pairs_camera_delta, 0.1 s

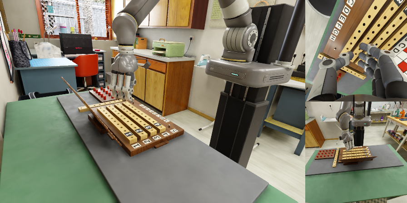R -114 -28 721, -6 93 37, -35 33 -87, 13, tips 0 -19 176, 30 17 178, 0 17 178, -30 17 178. Camera 362, 6 -93 -37

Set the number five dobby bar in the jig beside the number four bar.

position x=-18 y=-5 z=+11 rotation rx=+0.5 ry=-8.3 rz=-3.4 grip=+1 thumb thumb_x=+0 thumb_y=+0 thumb_z=+0 index index_x=+0 index_y=+0 index_z=+0 middle middle_x=+0 middle_y=+0 middle_z=+0 ring ring_x=+0 ring_y=+0 ring_z=+0
